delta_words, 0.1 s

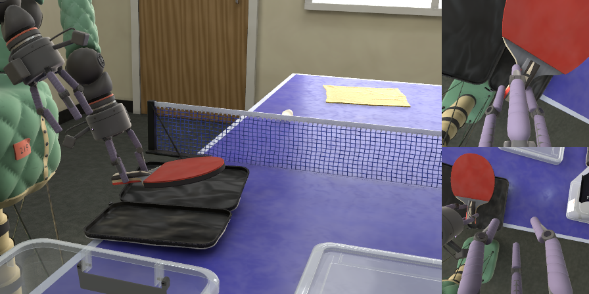R -264 297 1087, 54 83 -15, 34 -38 -86, 62. L -186 461 1243, 38 92 -10, 61 -33 -72, 45. Camera 567, 1 31 95, 100 -2 0

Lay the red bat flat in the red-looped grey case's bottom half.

R right 0 L left 17 down 25 near 28 tipaway 1 tipleft 5 close 9
